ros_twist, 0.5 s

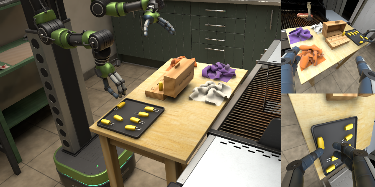R 592 -295 67, 50 -7 -86, 86 -7 50, 21, tips 0 -20 145, 12 19 147, -12 19 146. L 546 141 177, 67 -55 -50, -58 -81 12, 126, tips 0 75 145, 12 -74 147, -12 -74 147. Base. Camera 1309 -1099 687, -52 69 -51, 83 54 -11

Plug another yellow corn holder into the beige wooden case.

right_twist: {linear: {x: 0.003, y: 0.000, z: -0.041}, angular: {x: 0.01, y: 0.24, z: 0.00}}
right_gripper: {position: 0.011}
right_thumb: {thumb_x: 0.000, thumb_y: 0.008, thumb_z: -0.002}
right_index: {index_x: 0.000, index_y: -0.008, index_z: -0.002}
right_middle: {middle_x: 0.000, middle_y: -0.005, middle_z: -0.002}
left_twist: {linear: {x: 0.000, y: 0.000, z: 0.000}, angular: {x: 0.00, y: 0.00, z: 0.00}}
left_gripper: {position: 0.126}
left_thumb: {thumb_x: 0.000, thumb_y: 0.000, thumb_z: 0.000}
left_index: {index_x: 0.000, index_y: 0.000, index_z: 0.000}
left_middle: {middle_x: 0.000, middle_y: 0.000, middle_z: 0.000}
cmd_vel: {linear: {x: 0.000, y: 0.000}, angular: {z: 0.000}}
